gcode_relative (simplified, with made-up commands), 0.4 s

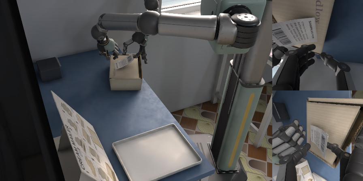R 476 -184 939, 56 14 -82, -80 -16 -57, 37, tips 0 -28 145, 23 101 130, 0 26 147, -23 103 129. L 574 -208 929, -22 -49 -84, 97 -4 -23, 14, tips 0 16 145, 23 -14 146, 0 -15 147, -23 -14 147. Base. Camera 548 1230 1820, -6 -78 -62, -100 7 1

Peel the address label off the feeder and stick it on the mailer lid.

T1 G91 G1 X-0.2 Y-4.1 Z0.1 A-0.8 B-0.7 C-3.9 S36.3
T2 G91 G1 X-0.1 Y-0.4 Z0.0 A0.0 B0.0 C-0.2 S13.6
